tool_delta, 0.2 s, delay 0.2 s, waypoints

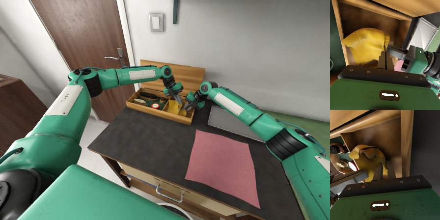R 133 489 550, -48 86 17, 81 50 -31, 14. L 96 440 565, 49 85 -19, 79 -53 -31, 2. Camera 522, 0 67 74, 100 0 0

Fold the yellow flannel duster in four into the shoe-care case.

R499501475500500500501 L500500499500500500498
